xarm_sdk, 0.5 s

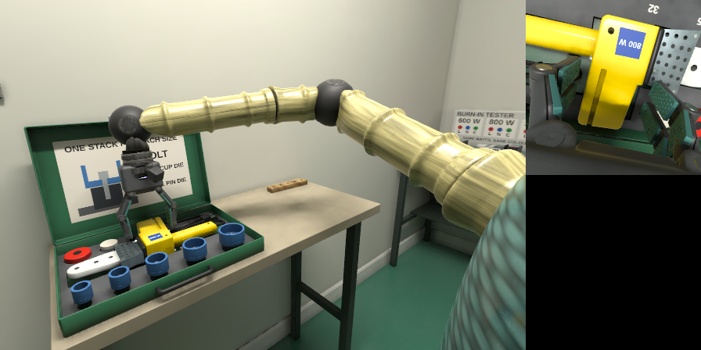R 768 -79 857, -13 3 -99, 33 94 -1, 84. Base. Camera 202 214 1142, 59 -76 -28, -79 -61 -2
arm.set_servo_cartesian([767.6, -78.6, 856.7, -179.2, -7.6, 160.6])
arm.set_gripper_position(640)
base.move(0.0, 0.0, 0.0)

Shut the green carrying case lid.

arm.set_servo_cartesian([766.7, -78.5, 890.1, -179.9, -6.8, 158.7])
base.move(-0.1, 0.0, 0.0)
